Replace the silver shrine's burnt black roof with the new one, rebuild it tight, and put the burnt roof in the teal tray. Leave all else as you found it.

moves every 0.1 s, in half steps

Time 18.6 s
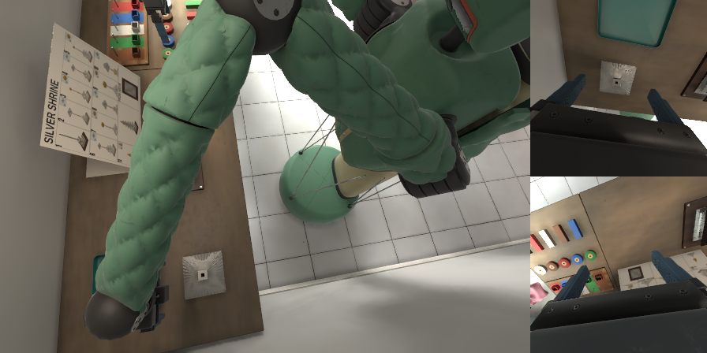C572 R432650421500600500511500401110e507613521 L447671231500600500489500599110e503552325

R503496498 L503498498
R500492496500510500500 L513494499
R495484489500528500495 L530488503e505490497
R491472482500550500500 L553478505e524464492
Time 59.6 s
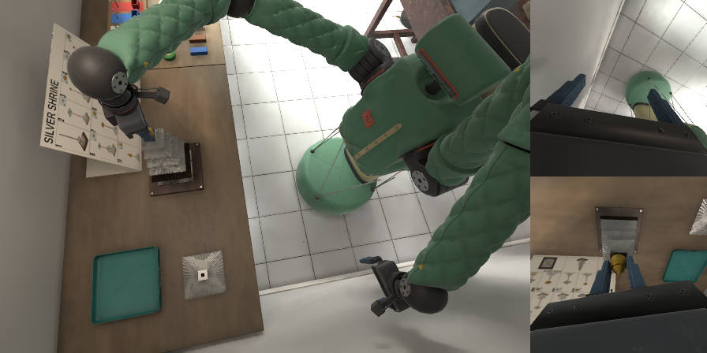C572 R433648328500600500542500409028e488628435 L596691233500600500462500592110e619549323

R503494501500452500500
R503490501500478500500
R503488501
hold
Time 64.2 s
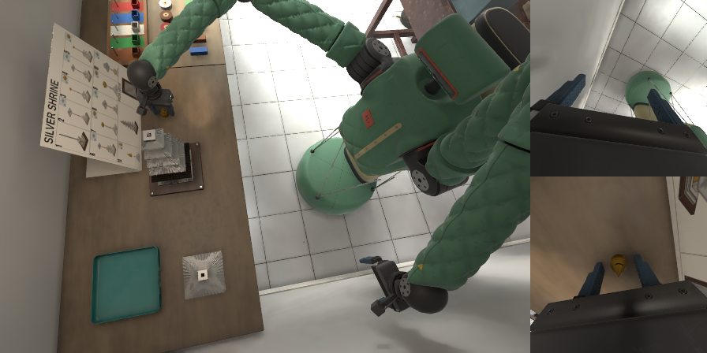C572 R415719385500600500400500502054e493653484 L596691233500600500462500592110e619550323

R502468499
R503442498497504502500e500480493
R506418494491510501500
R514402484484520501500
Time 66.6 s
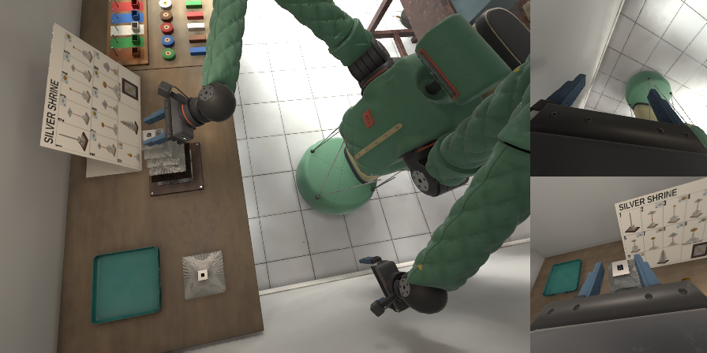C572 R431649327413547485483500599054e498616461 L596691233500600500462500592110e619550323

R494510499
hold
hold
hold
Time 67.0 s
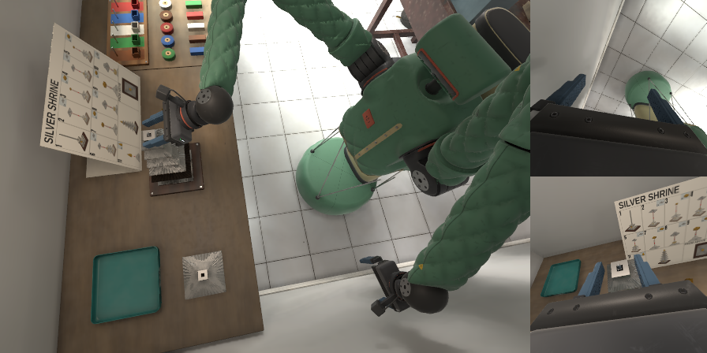C572 R430650327413547485483500598054e497617460 L596691233500600500462500592110e619549323

hold
R503496501500500500460
R504496500500500500460e499498491
R503496498500500500460
R503496498500500500465
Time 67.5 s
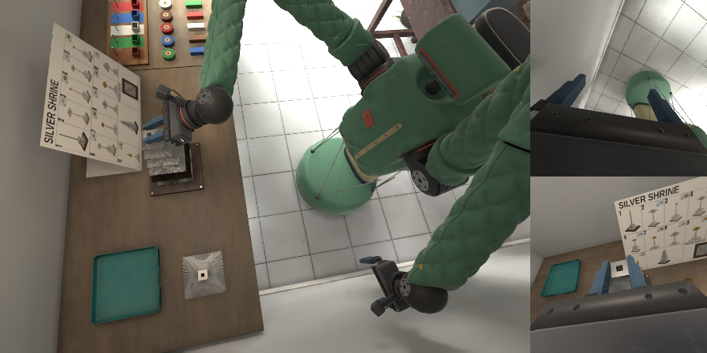C572 R430650327413547485483500599029e498616460 L596691233500600500462500592110e619550323

hold
hold
R503494501
R503476501
R502452499
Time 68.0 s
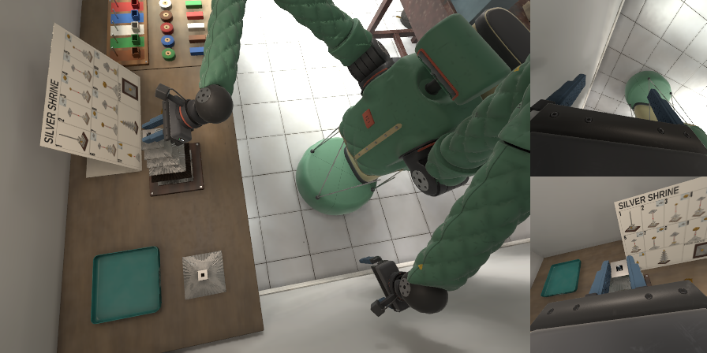C572 R430649327413547485483500599029e498616460 L596691233500600500462500592110e619550323

R503422498e510476489
R503402501501500502500e515466490
R497408511e513474499
R490438525e508492509
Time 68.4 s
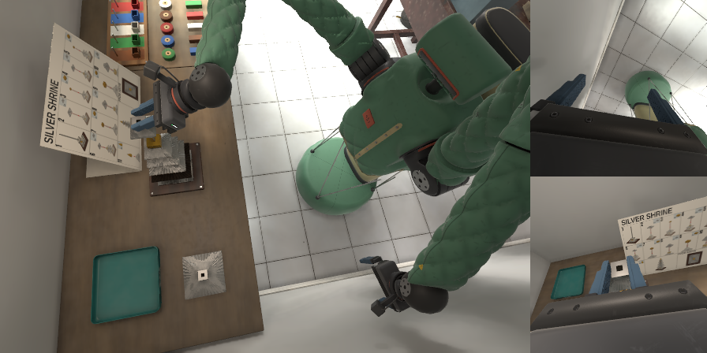C572 R430632328413547485483500599029e501610460 L596691233500600500462500592110e619549323

R476482545e501514528
R469528557e493534542
R467560563e490546549
R468580562e489552550
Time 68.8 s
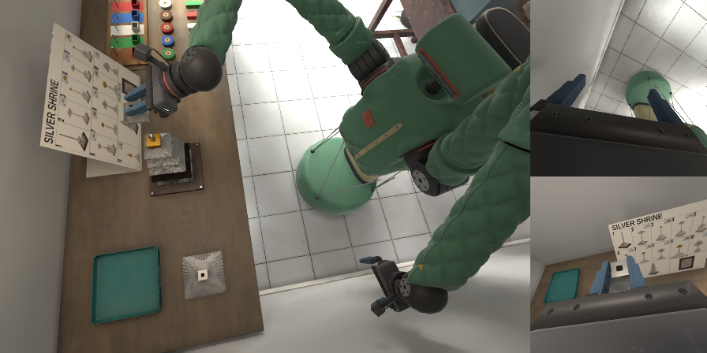C572 R424635339413547485483500599029e502614470 L596691233500600500462500592110e619550323

R472590560e486558546
R476588553e488554541
R478596552e490554537
R479596549e491556534
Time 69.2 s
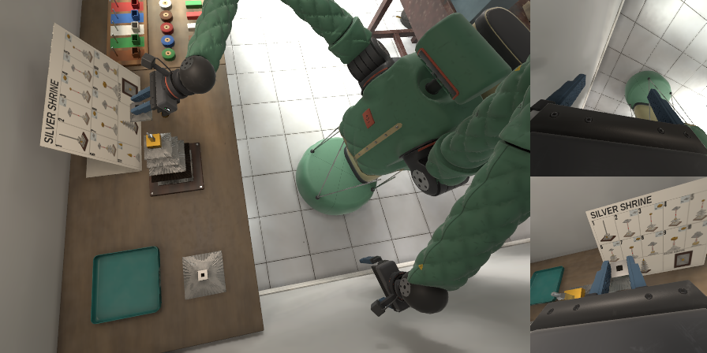C572 R418656351413547485483500599029e500625481 L596691233500600500462500592110e619549323

R480598543e489558528
R482600539e489556524
R486604535e488554519
R489604528e487554513
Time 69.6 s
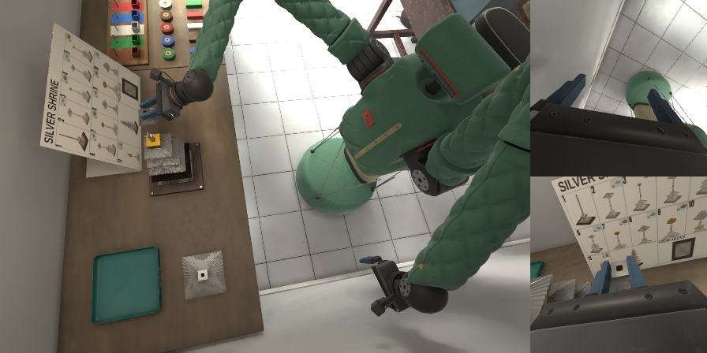C572 R413678360413547485483500599029e499636488 L596691234500600500462500592110e619549323

R492606524e485554507
R494606518e484554501
R497600511e483552496
R501586506e484544489
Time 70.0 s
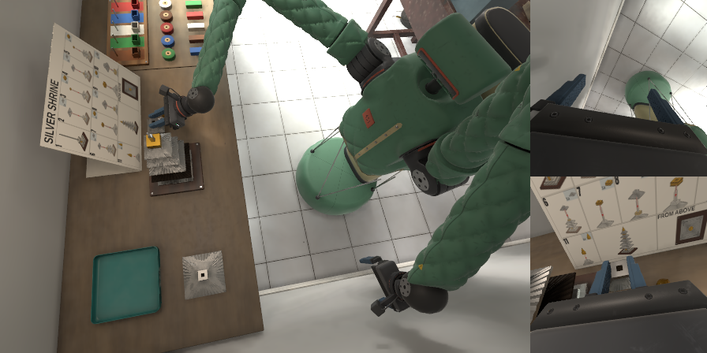C572 R411701364413547485483500599029e497647490 L596691233500600500462500592110e619549323

R503566501e486534490
R503548501e488528489
R502524499e491516489
hold
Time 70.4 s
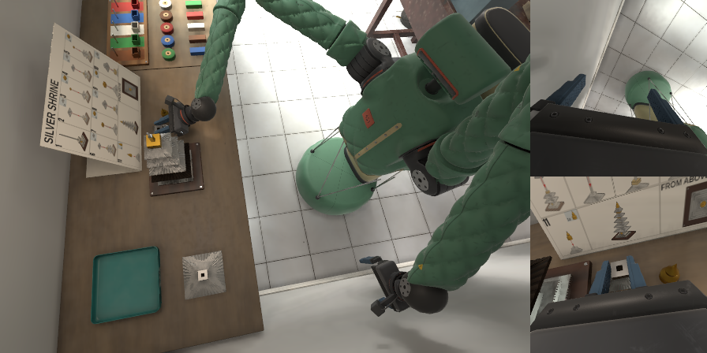C572 R411712365413547485483500599029e495652489 L596691233500600500462500592110e619549323

hold
hold
R502496499500500500525
hold
hold
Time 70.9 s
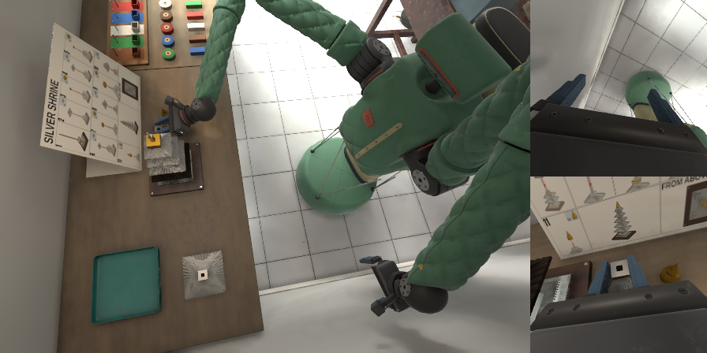C572 R411712365413547485483500599044e495652489 L596691233500600500462500592110e619549323

hold
R503496501
hold
R504488500
R510470501
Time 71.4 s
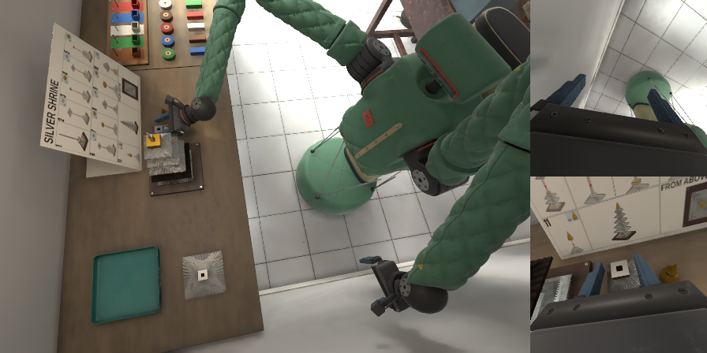C572 R412711365413547485483500599054e495652489 L596691233500600500462500592110e619549323

R520446502
R529424501e511470507
R538410497e514460508
R545404493e514460503
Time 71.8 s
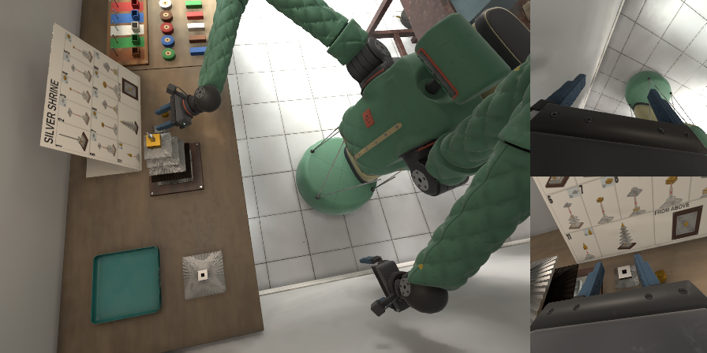C572 R418695365413547485483500599054e498645492 L596691233500600500462500592110e619549323

R547406489e511462498
R549406484e509460492
R549408476e507458484
R546408469e504458476
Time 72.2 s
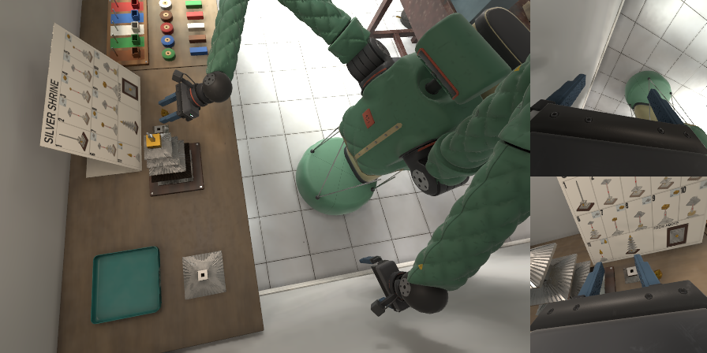C572 R428676361413547485483500599054e501636492 L596691233500600500462500592110e619549323

R545408462e500456467
R543414456e497458462
R541416448e495454451
R537418439e493454440
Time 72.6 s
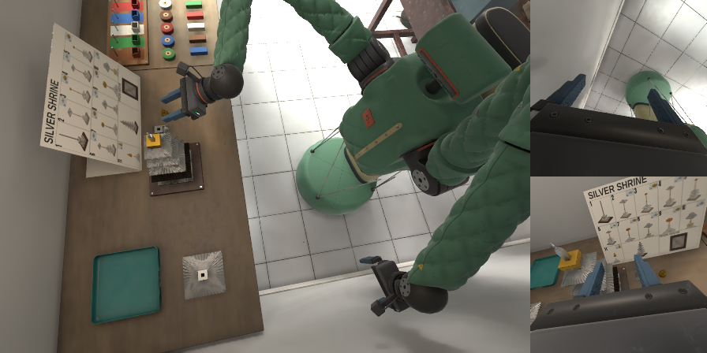C572 R437658351413547485483500599054e502626485 L596691233500600500462500592110e619549323

R531424429e492452427
R523436420e489458418
R508458419e483472416
R492488423e478490419
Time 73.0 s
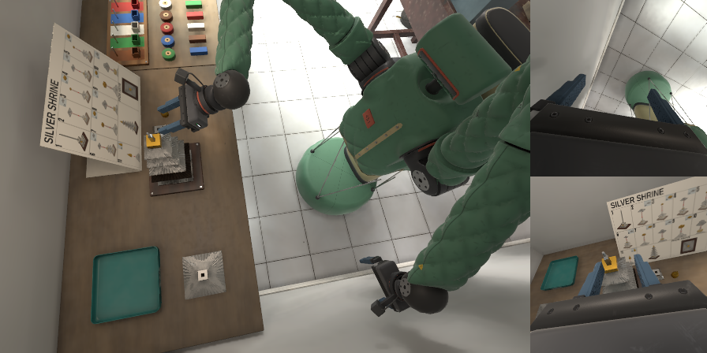C572 R440647334413547485483500599054e501616470 L596691233500600500462500592110e619549323

R475522445e477508437
R466542465
R468544482
R474538493
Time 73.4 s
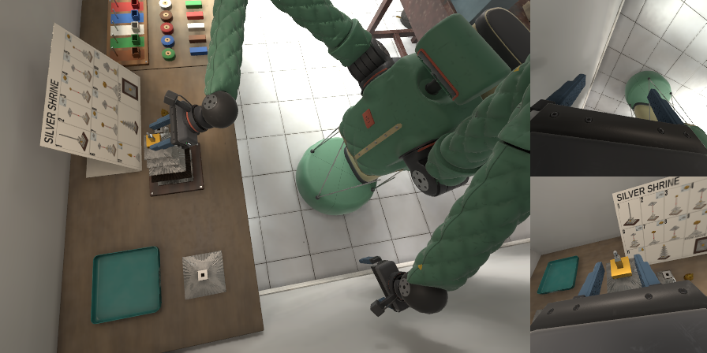C572 R432656328413547485483500599054e496619461 L596691233500600500462500592110e619549323

R485524498
R494510499
hold
hold
hold
